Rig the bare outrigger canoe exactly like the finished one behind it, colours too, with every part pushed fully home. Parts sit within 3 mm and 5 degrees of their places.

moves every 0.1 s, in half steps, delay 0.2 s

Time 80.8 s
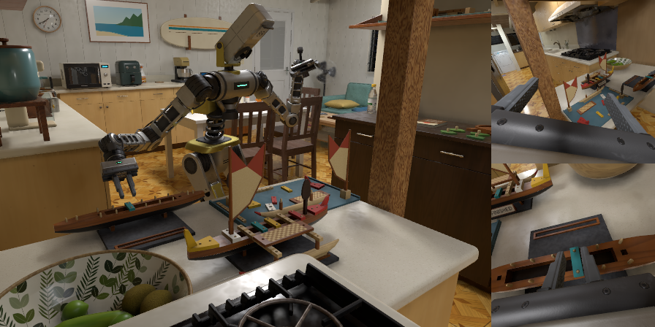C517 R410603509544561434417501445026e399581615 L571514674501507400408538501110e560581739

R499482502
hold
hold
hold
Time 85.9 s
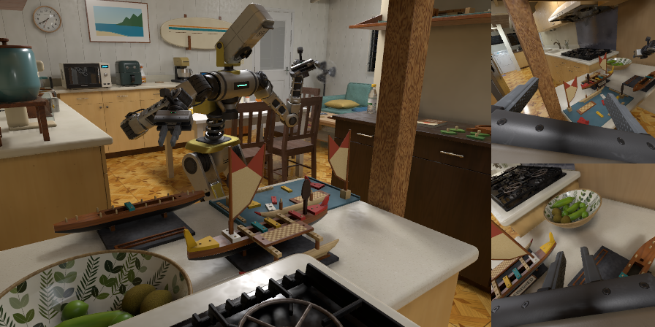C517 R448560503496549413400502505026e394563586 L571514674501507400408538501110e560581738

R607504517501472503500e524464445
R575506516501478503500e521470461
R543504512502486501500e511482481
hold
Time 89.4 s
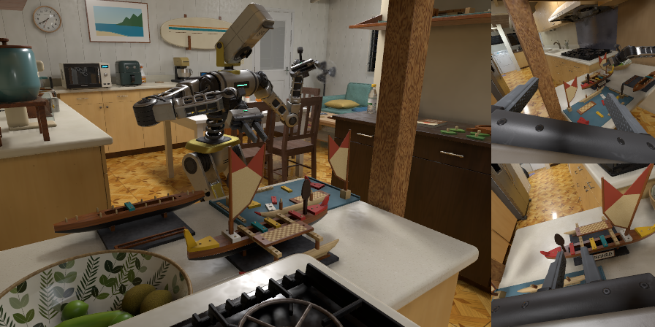C517 R515561522547550427416501446026e418545553 L571514674501507400408538501110e560581738

R511498508499496502500e509502496
R507498504e506502497
hold
hold
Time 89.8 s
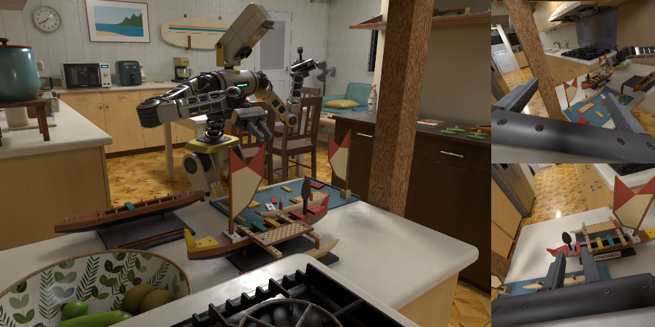C517 R519561524550550429418500442026e421546552 L571514674501507400408538501110e560581738

R512510507
R527520513
R541530518
R549538522502500501500
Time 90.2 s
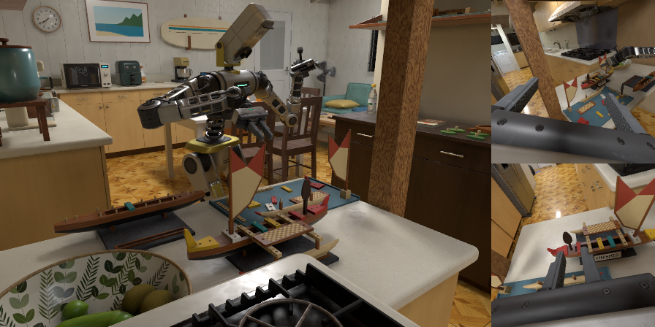C517 R520561525550550429418500442026e423548552 L571514674501506400408538501110e560581738

R557552529
R564562533504502502500
R564570533504502502500
R563574530504500502500
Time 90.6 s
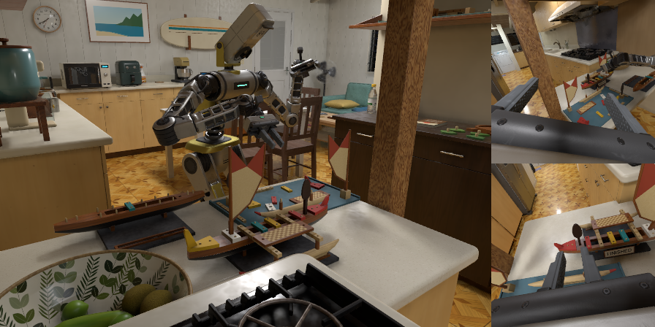C517 R530570530549551430418500442026e436562553 L571514674501507400408538501110e560581738

R563576530505500503500
R561576531
R559574530504502502500
R555570525504500502500
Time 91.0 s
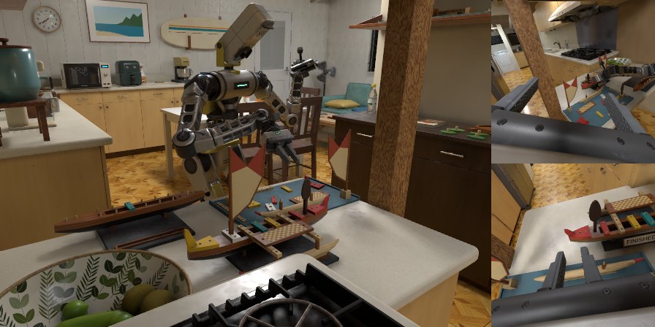C517 R544586536548555431418500443026e451575558 L571514674501507400408538501110e560581738

R547562519504500502500
R534554512
R523542504
R513532501
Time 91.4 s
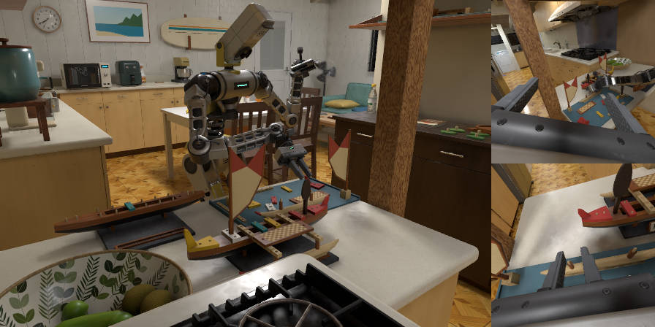C517 R556601542546557432417500444026e461581564 L571514674501507400408538501110e560581738

R507516499
hold
hold
hold
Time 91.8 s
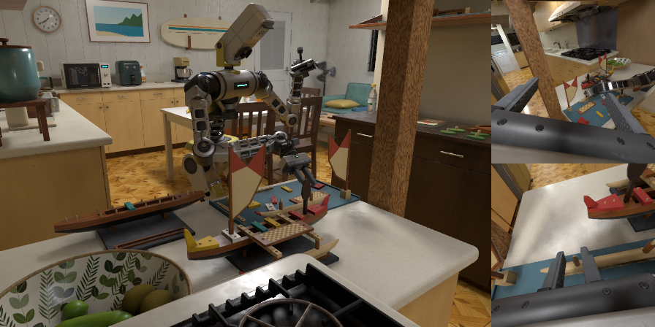C517 R560608542546557432417500444026e464583567 L571514674501507400408538501110e560581738

R502514496
R504528493
R506536489e502510513
R508534490
R507528492
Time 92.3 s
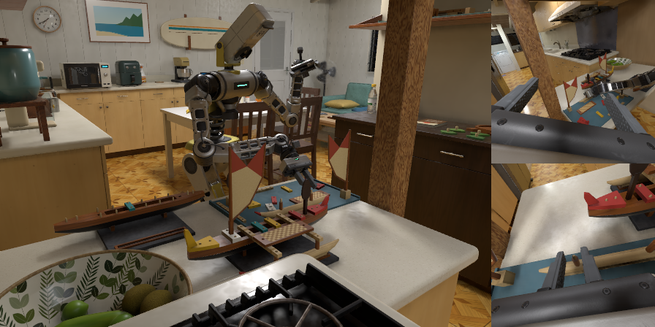C517 R560611542546557432417500444026e464584567 L571514674501507400408538501110e560581738

R504522493
R502514496
R501508498
hold
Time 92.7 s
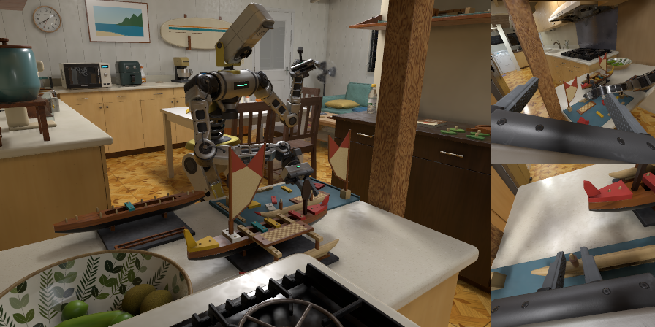C517 R562617540546557432417500444026e465585569 L571514674501507400408538501110e560581738

hold
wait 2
R500500500500500500474
hold
hold
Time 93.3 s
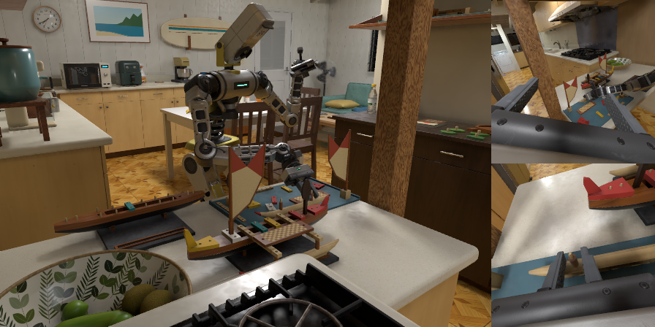C517 R562618539546557432417500444026e465585569 L571514674501507400408538501110e560581738

hold
R500498500
R500484500
R498466499
R490448497
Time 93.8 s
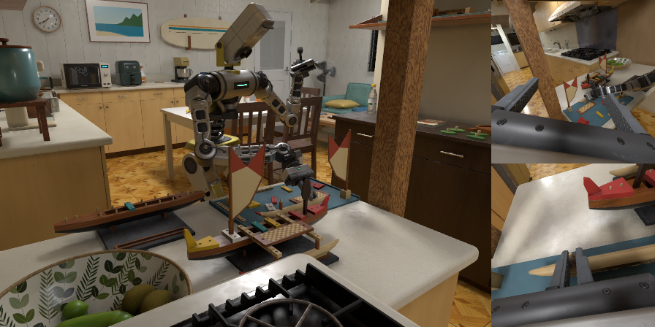C517 R562618539546557432417500444011e465585569 L571514674501507400408538501110e560581738

R479438493
R457438483
R434448475
R413462468
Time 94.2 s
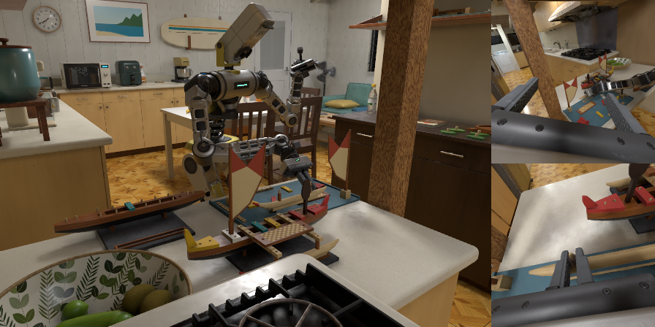C517 R560608539546557432417500444011e463583566 L571514674501507400408538501110e560581738

R403474465
R398482462
R396488461
R395492463
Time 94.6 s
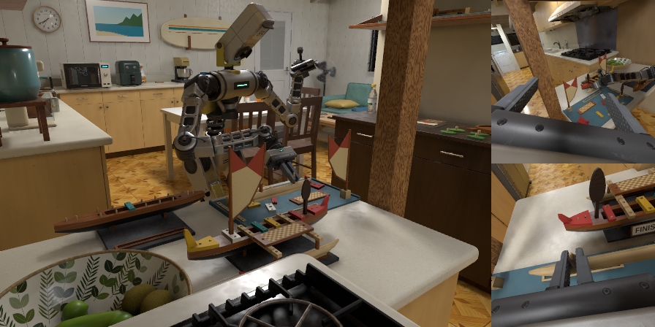C517 R542599533546557432417500444011e446576559 L571514674501506400408538501110e560581738

R395494463
R398494462
R399496463
R405496466
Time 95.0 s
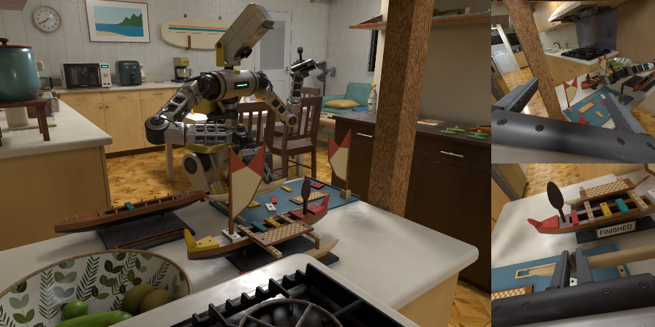C517 R519597525547557432417501444011e422557555 L571514674501506400408538501110e560581738

R406498467
R401498464
R394498460
R394498460
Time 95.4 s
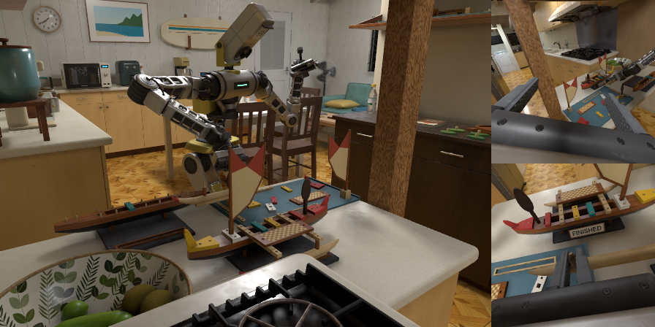C517 R499597517547557433418500443011e416521553 L571514674501506400408538501110e560581738

R393502462
R395504463
R395506463
R398510462
